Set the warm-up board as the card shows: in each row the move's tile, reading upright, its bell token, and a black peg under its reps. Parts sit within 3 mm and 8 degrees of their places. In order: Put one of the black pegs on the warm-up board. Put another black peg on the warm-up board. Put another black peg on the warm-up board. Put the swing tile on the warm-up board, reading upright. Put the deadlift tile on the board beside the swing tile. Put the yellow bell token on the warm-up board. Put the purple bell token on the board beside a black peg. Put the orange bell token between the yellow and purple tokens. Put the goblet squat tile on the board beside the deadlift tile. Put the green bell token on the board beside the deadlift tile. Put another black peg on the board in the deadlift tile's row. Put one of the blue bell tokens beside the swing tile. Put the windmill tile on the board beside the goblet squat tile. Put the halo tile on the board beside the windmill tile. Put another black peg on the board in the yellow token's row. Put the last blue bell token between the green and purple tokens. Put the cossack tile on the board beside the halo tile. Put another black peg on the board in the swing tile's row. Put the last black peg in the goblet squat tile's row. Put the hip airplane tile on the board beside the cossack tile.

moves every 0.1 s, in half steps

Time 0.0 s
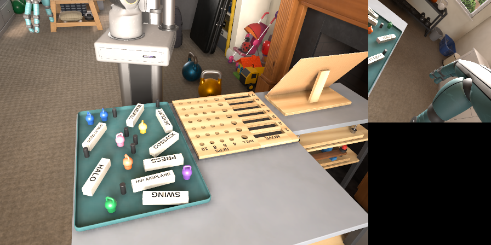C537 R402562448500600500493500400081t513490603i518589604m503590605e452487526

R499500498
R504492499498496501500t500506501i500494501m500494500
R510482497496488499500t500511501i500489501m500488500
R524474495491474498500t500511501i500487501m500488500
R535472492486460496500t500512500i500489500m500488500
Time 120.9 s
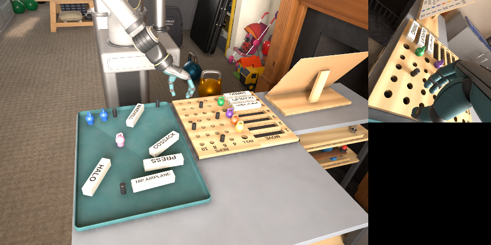C537 R502616447503600500600497491035t513516605i518563605m504564605e427511460

R348486463501526502500
R348490463499526504500
R348494463499526504500
R346498464499526504500e445492591
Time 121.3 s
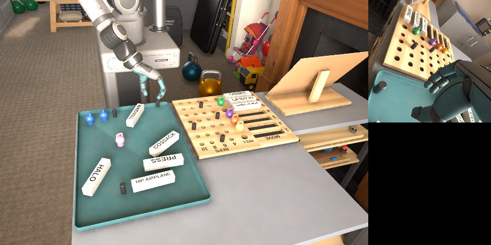C537 R478614442502600500597498477035t513515605i518563605m504564605e412509475

R348504463501526502500e454498580
R348508463501524502500e462502569
R352514464501524502500
R361518467501522504500
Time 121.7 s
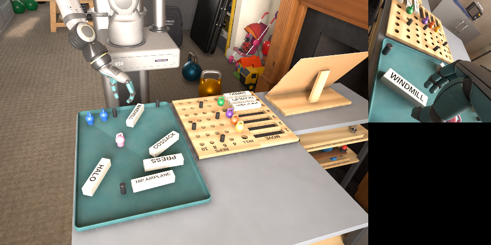C537 R455616436501600500593499465035t513515605i518563605m504564605e405509486

R386526473501518504500
R415530479501514502500
R449526488
hold
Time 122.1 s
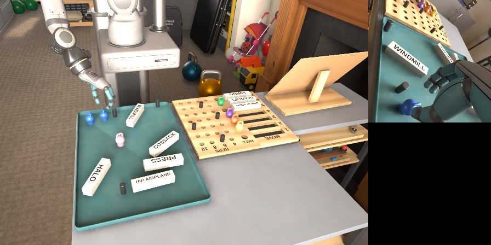C537 R441620433501600500591499458035t513515605i518563605m504564605e400513489

R491506496501502502500
hold
hold
hold
hold
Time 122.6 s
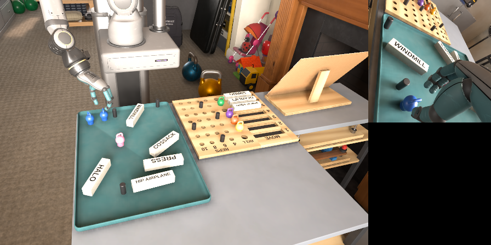C537 R441620433500600500590500457035t513515605i518563605m504564605e400513489

hold
hold
R501500498
hold
hold
R502500499
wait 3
R499510498
R500522500
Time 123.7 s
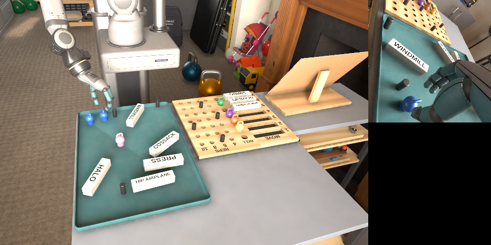C537 R441620433500600500590500457035t513515605i518563605m504564605e400513489

R500538500
R500546500
R500544500
R499536498t500504500i500498500m500497500
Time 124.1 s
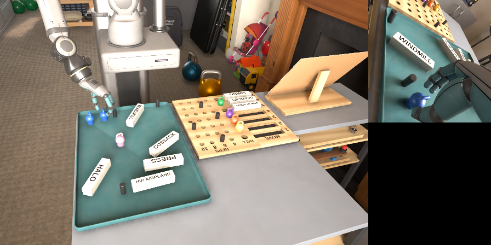C537 R441627433500600500590500457035t513515605i518563605m504564605e398518486

R502524499t500506500i500495500m500495500
R500514500m500495500
R499506498t500505500i500495500m500495500
Rt500505500i500495500m500495500
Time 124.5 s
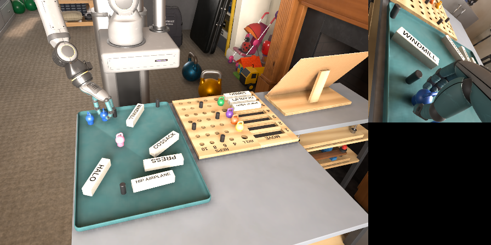C537 R441630433500600500590500457025t513521605i518558605m504558605e397521485

Rt500505500i500495500m500495500
Rt500501500i500499500m500499500
Rt500505498i500497499m500499499
Rt501510497i500495498m500498498
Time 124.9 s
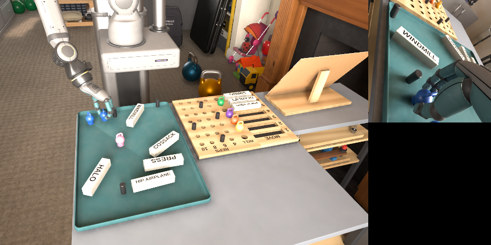C537 R441630433500600500590500457022t513522605i518557605m503556605e397521484

hold
Rm500497499
R500498500i499494499
R500482500
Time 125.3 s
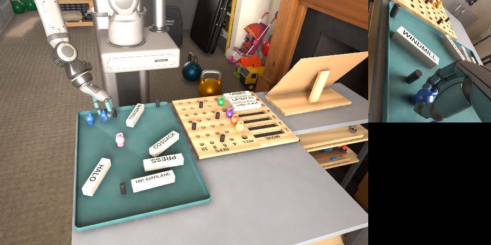C537 R441630433500600500590500457021t513523604i518557605m503556605e397521484

R502462501
R516438504500494500500
R532426511500486500500
R562434521500472500500
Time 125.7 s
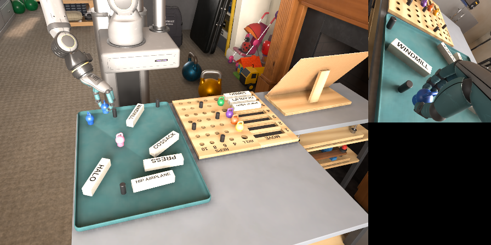C537 R443621434500600500592500461021t513523604i517557605m503556605e400515487

R588452531500462500500
R607470538500454500500
R614480540500450500500
R616486541500448500500
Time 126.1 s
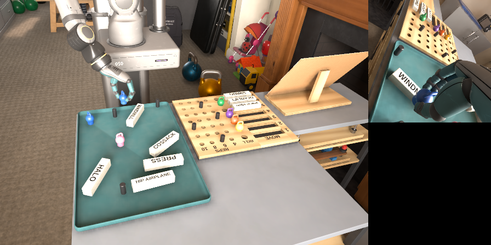C537 R459616439499600500599501484021t513523604i517557605m503556605e405509485

R616490541501448498500
R616492541501448498500
R616494541501448498500
R616496541500448500500
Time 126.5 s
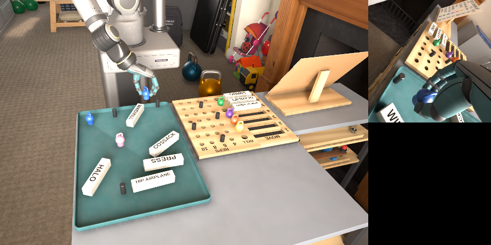C537 R477614446500600500599500512021t513523604i517557605m503556605e411509475

R618496541500448500500
R616498541500448500500
R616498541500448500500
R616500541500450500500
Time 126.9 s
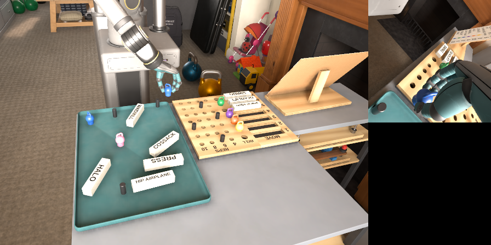C537 R495614452500600500592501539021t513523604i517557605m503556605e422510463

R617502543499450498500
R617504543499450498500t500508498
R617506543499448498500e610528447
R616506541500448500500
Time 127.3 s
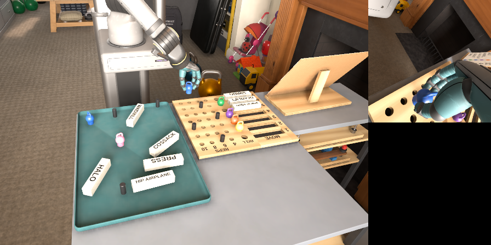C537 R514615459500600499578500563021t513523604i517557605m503556605e437514453

R616508541500448500500
R614512542500450500500
R610516541500452500500
R595524535499458498500
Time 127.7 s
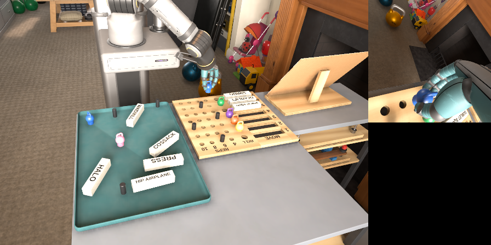C537 R531617465499600500558501581021t513523604i517557605m503556605e456520448

R579528529499464498500
R549530519
R526528511500488500500
hold
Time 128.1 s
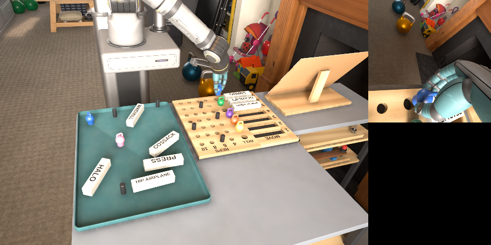C537 R540622468500600500547500588021t513523604i517557605m503556605e467527447

R502510499
hold
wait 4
R496498501
hold
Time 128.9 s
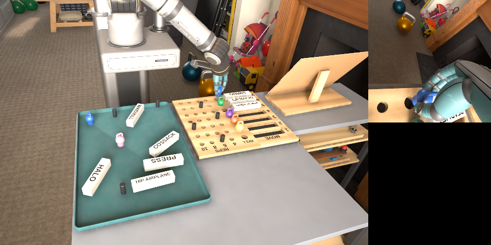C537 R540622468500600500547500588021t513523604i517557605m503556605e468528446

hold
hold
hold
R497506497
R495512497501500502500
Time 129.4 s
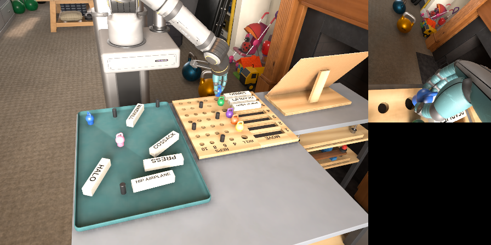C537 R540623468500600500547500588021t513523604i517557605m503556605e468528446

R495518497
R496518499
R498514499
R498512499
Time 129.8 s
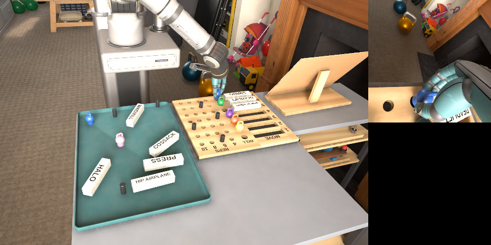C537 R539626468499600500547501588021t513523604i517557605m503556605e468530446

R499510498
R500510500
R500508500
R498508501
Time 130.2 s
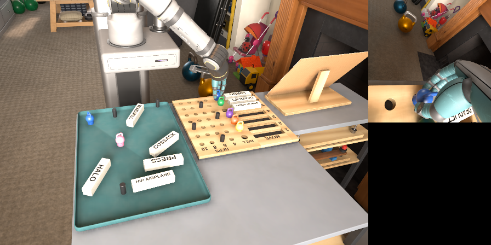C537 R539627468499600500547501588021t513523604i517557605m503556605e469531446

hold
hold
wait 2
R500502500
R499504498t500506499i500495499m500498500
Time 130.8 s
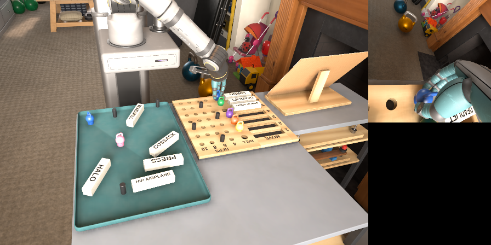C537 R539628468499600500547501588021t513523604i517557605m503556605e469531445

R499506498t500502500i500498500m500499500
R498506499t500499500i500501500m500501500
Rt500499500i500502500
Rt500499500i500502500m500502500
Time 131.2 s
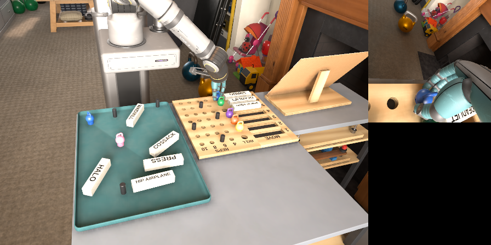C537 R539629468499600500547501588024t512521605i518558606m503557605e469532445

Rt500498500i500503500m500503500
Rt500496500i500504500m500504500
Ri500503500
hold
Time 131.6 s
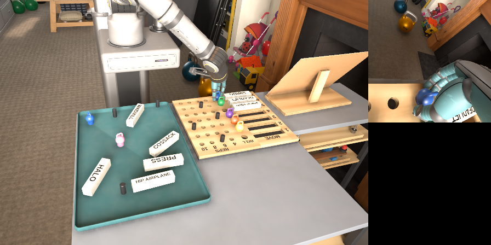C537 R539629468499600500547501588031t512518605i518562606m503561605e469532445

R500496500m500501500
R500480500m500501500
R500458500
R496430499
